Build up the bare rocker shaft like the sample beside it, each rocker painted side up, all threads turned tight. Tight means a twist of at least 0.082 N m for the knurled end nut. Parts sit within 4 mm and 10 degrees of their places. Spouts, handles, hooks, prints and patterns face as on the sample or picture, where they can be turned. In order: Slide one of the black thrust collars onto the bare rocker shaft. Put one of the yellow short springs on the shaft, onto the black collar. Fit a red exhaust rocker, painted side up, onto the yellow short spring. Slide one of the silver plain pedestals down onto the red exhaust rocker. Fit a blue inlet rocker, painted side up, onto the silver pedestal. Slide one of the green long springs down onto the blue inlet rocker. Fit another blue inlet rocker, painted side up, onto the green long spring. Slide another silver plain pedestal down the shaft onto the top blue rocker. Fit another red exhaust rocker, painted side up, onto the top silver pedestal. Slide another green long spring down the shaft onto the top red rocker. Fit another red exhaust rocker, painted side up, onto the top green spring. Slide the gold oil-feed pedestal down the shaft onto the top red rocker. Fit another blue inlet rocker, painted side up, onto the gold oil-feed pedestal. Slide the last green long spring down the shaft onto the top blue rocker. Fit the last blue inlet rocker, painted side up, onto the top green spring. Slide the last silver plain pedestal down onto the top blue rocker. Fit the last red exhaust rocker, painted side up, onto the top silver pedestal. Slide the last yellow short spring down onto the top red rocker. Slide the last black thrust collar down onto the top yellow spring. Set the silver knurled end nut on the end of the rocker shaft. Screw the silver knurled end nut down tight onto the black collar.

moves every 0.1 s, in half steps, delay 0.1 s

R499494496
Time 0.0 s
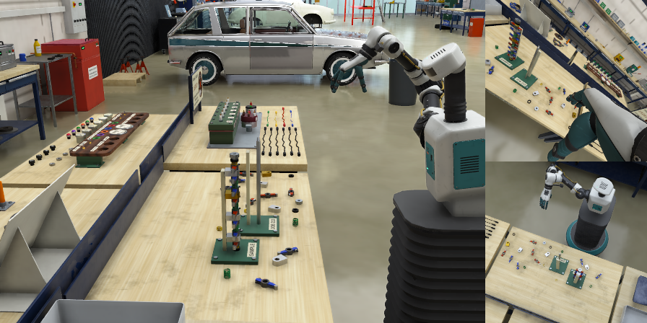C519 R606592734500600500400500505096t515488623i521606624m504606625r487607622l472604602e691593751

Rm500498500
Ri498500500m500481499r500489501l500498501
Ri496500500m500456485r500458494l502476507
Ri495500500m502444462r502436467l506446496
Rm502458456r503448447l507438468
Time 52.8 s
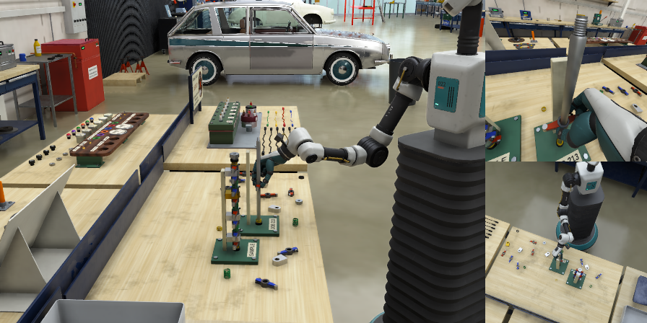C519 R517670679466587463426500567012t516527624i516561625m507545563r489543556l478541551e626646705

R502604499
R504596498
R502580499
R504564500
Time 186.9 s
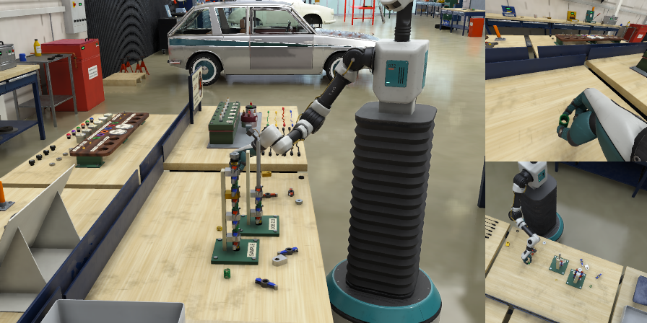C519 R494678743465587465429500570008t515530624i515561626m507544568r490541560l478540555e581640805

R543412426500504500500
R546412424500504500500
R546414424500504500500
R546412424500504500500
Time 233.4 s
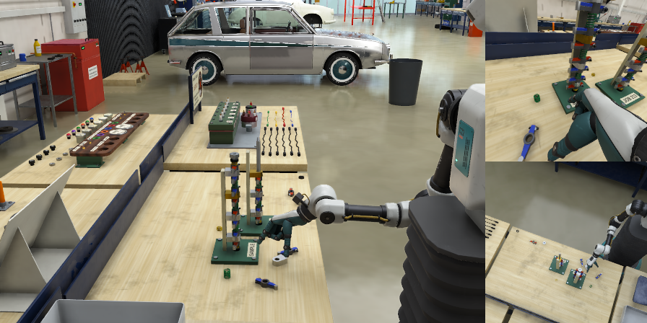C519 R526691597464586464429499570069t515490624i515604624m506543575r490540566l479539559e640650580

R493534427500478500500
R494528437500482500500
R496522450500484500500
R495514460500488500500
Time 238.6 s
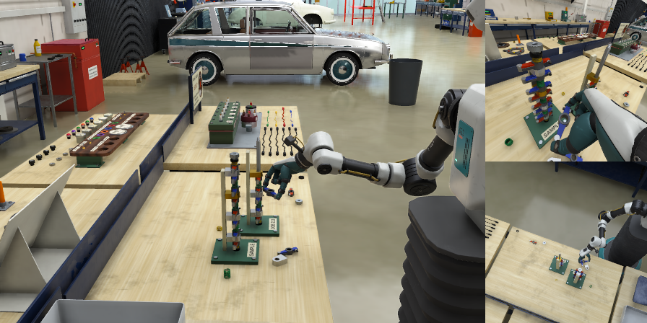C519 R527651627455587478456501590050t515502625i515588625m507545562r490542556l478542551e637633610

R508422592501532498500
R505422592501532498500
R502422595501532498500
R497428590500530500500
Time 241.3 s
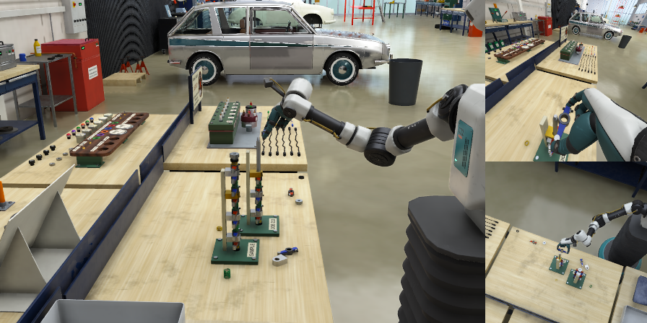C519 R523618674451587503507500600050t515502625i515588625m507545562r490542556l478542551e612614619

R484496505
R476496510
R475498511502500501500
R482502508
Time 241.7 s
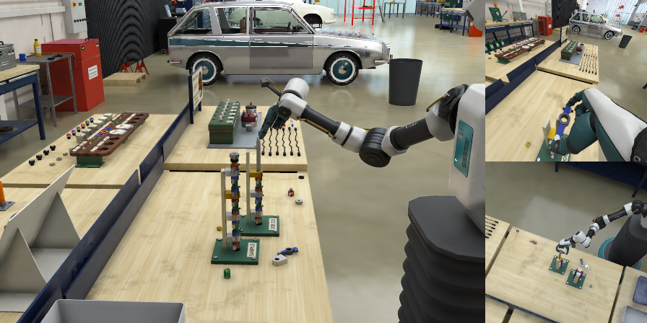C519 R520618676451587503507500600050t515502625i515588625m507545562r490542556l478542551e607614617

R490504501
R498508499
R501514498
R504520497
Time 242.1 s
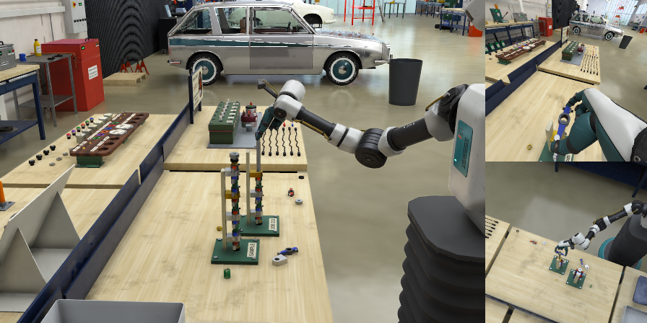C519 R518620677450587504507500600050t515502625i515588625m507545562r490542556l478542551e604614615

R502520497
R502524497
R502532497
R502548497
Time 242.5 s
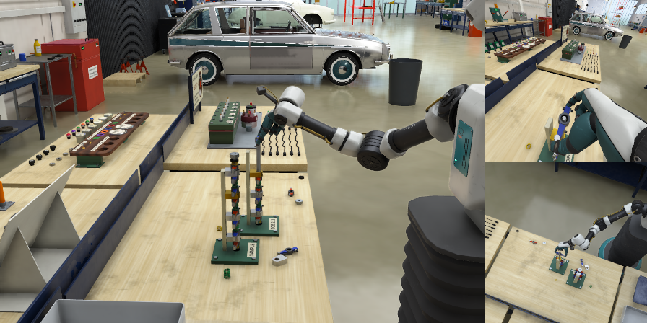C519 R518625677450587504507500600050t515502625i515588625m507545562r490542556l478542551e605616614

R502564497
R504578497
R503582499
R503576499
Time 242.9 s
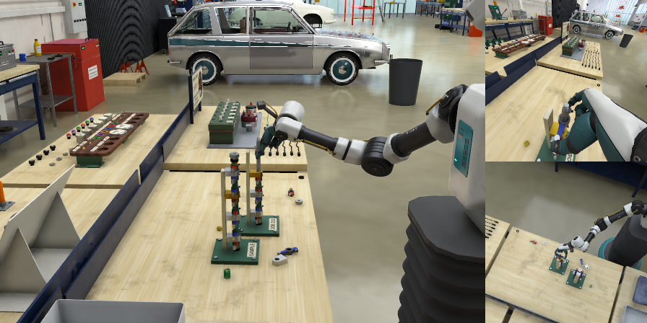C519 R518638677450587504507500600050t515502625i515588625m507545562r490542556l478542551e608620612

R502562497
R502542497
R502526497
R502510497
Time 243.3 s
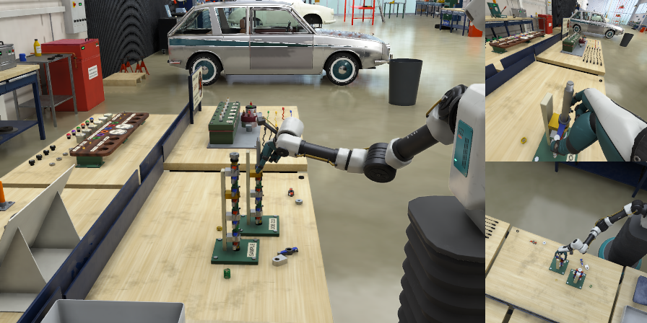C519 R518650677450587504507500600050t515502625i515588625m507545562r490542556l478542551e609624610

R504500497
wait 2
Rt501506500i500495500
Rt499500500i500500501
Rt500498500i500502500
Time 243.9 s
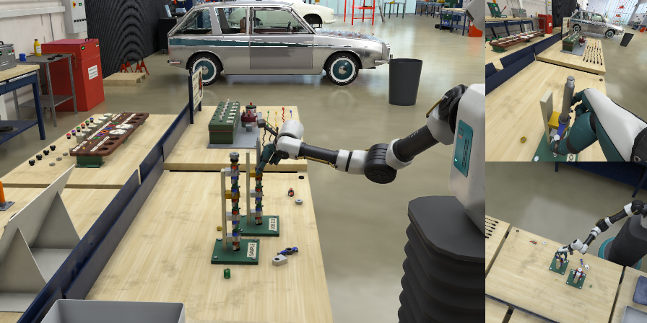C519 R518652677450587504507500600050t516502625i515588625m507545562r490542556l478542551e609625609

Rt500496500i500504500
Rt500494500i500508499m500499503r500499502l500499501
Rt500496500i500507500m500499506r501497503l501497503
Rt499500500i500504500m500500507r500498506l500499504
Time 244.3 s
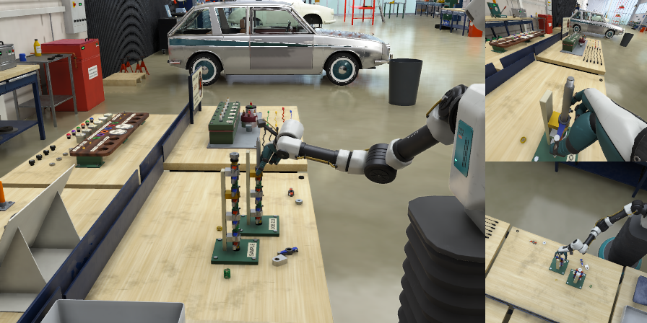C519 R518652677450587504507500600057t516497625i515593625m507545563r490542556l478542551e609625609

Rt500502500m500500506r500499504l501498504
R504494497m500500505r500500503l501499506
R509490496m500499504r500500502l501499504
R523486497m500499503r500500502
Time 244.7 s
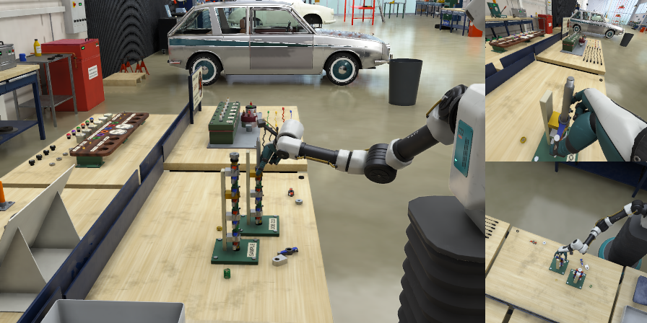C519 R518652677450587504507500600058t515497625i515597625m507544571r490540562l479539556e609625609

R537482496r500500502l500500501
R541484496r500500502l500500501
R539486496r500500502
R525490496r500500502
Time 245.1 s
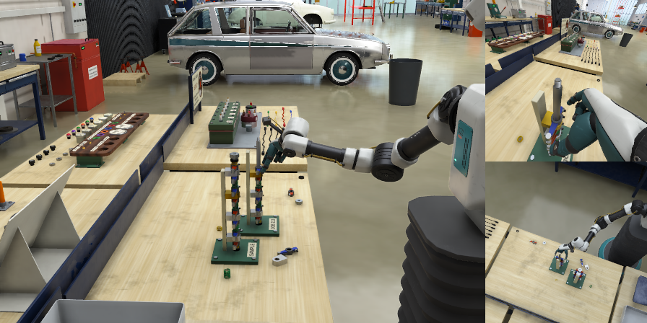C519 R523649677450587504507500600058t515497625i515597625m507543574r490540564l479539559e617625613

hold
R502496497
hold
hold
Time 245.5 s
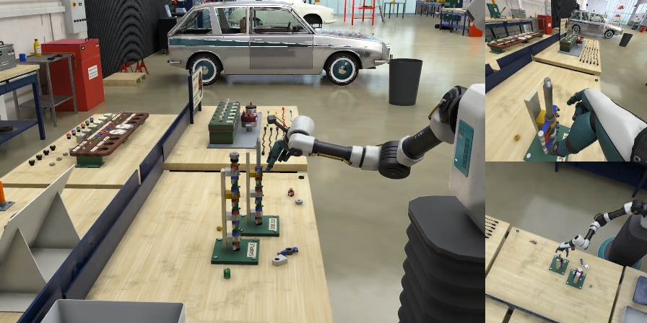C519 R526648677450587504507500600058t515497625i515597625m507543574r490540566l479539559e621624615

hold
hold
R503500490t500511500i500488500
R504504481500498500500
R506514464500496500500t500511500i500489500
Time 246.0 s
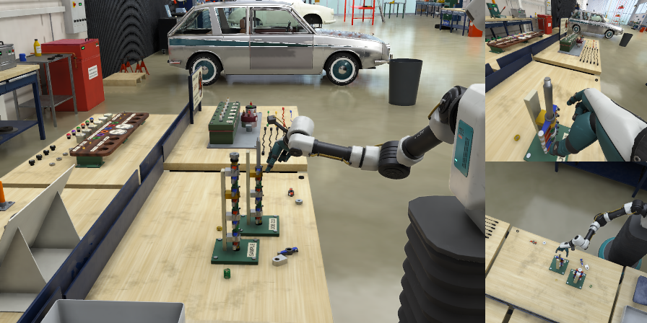C519 R526649676450587504507500600055t515499625i515594626m507543574r490540566l479539559e621624615

R507520451500494500500t500510500i500489500
R504532431500490500500t500510500i500495500
R498540418500486500500t500503500i500495500
R488548406500484500500t500502500i500497500
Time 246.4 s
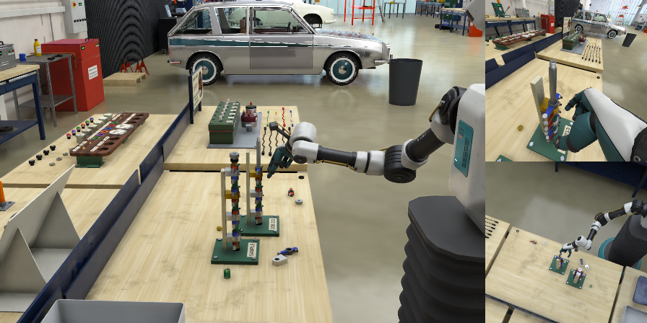C519 R527653668450587502503500600033t515513625i515579626m507543574r490540566l479539559e625628613

R480550401500484500500t500502500
R473552400500484500500i500497500
R469552400500482500500t500508499i500492499m500500498r500501498l500501498
R466552401500482500500t500501500i500499500m500500501r500501500l501500500
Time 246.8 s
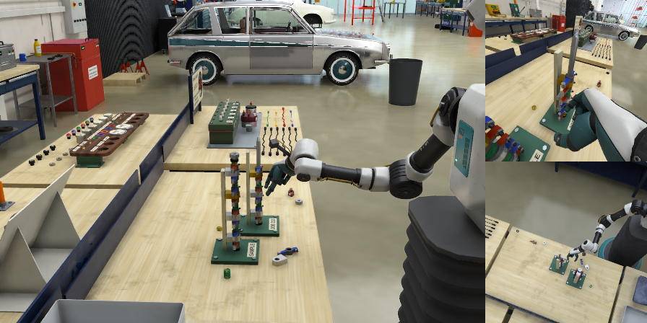C519 R524663650450587497493500600029t515516625i515577626m507543574r490540566l479539559e626637603

R465552403499482502500r500500501l500500501
R464552404499482502500i500504500
R464552404500482500500
R460550404500484500500
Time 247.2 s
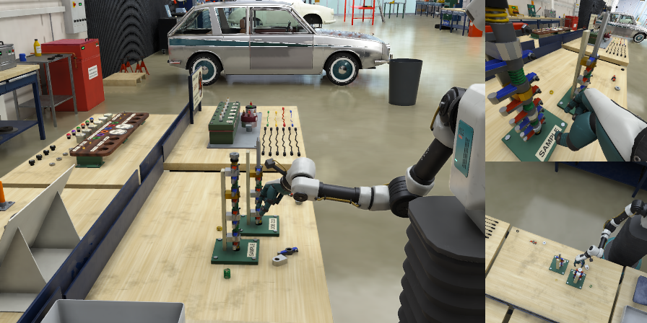C519 R517674631451587490481500598026t515518625i515575625m507543575r490540566l478539560e623645588

R459550406500484500500
R456552407500482500500
R456552411500482500500
R453548416499484502500
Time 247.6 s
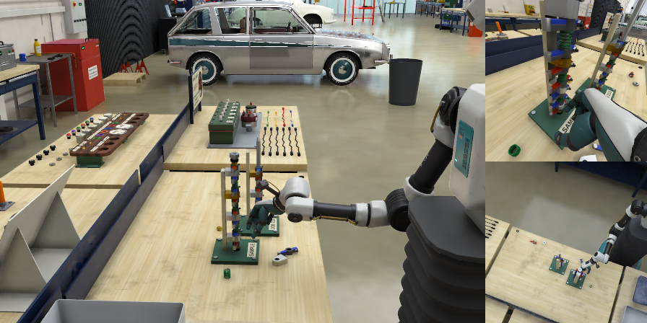C519 R509684613453587485470500595027t515518625i515576625m507543575r490540566l478539560e617648573

R454544423499484502500
R458538433500486500500
R462532444500488500500
R470526456500490500500
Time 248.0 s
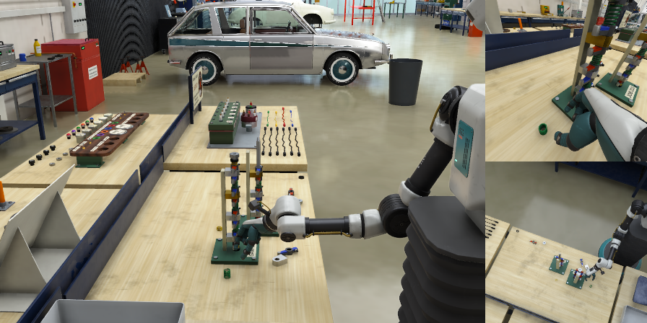C519 R500694598454587480460500591027t515517625i515576625m507543575r490540566l478539560e610647564

R476518466501492503500
R484510475
R491506483500498500500
hold
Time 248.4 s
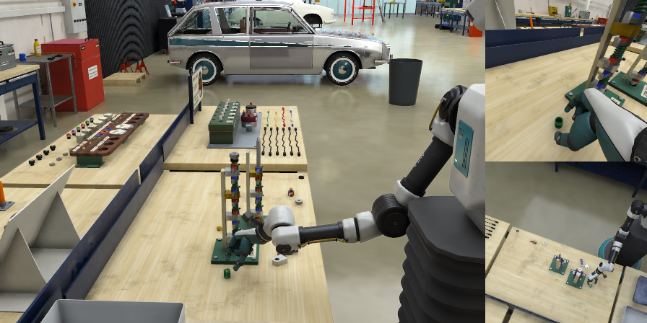C519 R495699591455587478455500589027t515517625i515576625m507543575r490540566l478539560e605645560

hold
hold
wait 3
R496508503t500507499i500496500
R490518506
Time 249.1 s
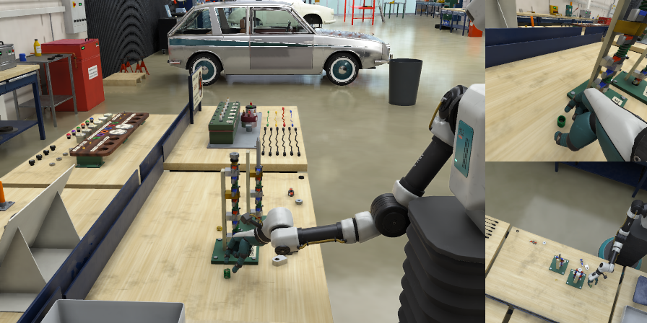C519 R494699590456587477454500589027t515517625i515576625m507543575r490540566l478539560e604644559

R488528509t500506500i500496500
R489532508t500503500i500496500
R495528504t500503500i500496500
R497516501t500504500i500496500
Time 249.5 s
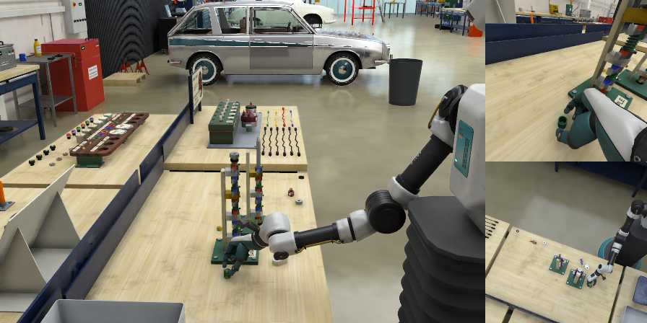C519 R492705591456587477454500589018t515524624i515572625m507543575r490540566l478539560e600642561

Ri500496500
R501498498t500503500i500496500
Rt500504500i500496500
Ri500496500
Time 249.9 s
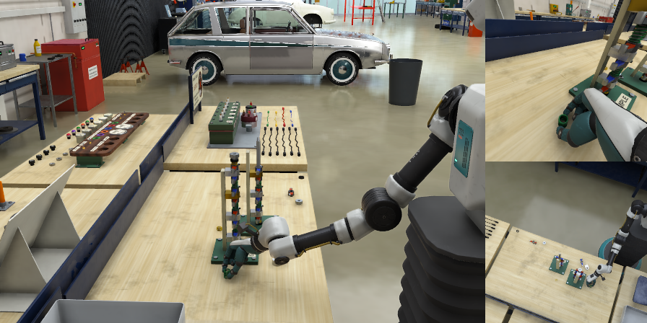C519 R491707592456587477454500589012t515528624i515567625m507543575r490540566l478539560e598641561

Rt500504500i500496500
Rt499504500i500496500
Rt500502499i500498499m500500499r500500499l501500499
Rt500504499i500496499m500500497r500500497l501500498
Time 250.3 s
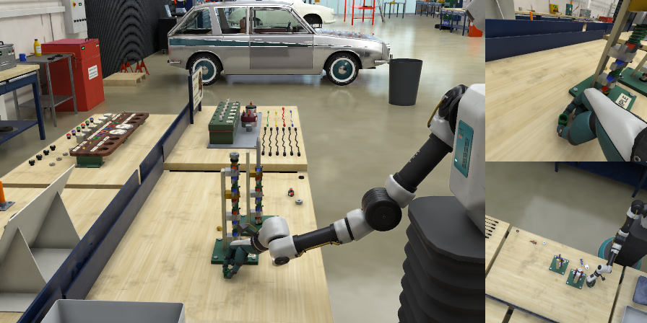C519 R491707592456587477454500589008t515531625i515564626m507543575r490540566l478539560e598641561

Rl501500497
Rt501506499i501494499m500500497r500500497
Rm500500497r500500497l500500497
R501486498m500500497
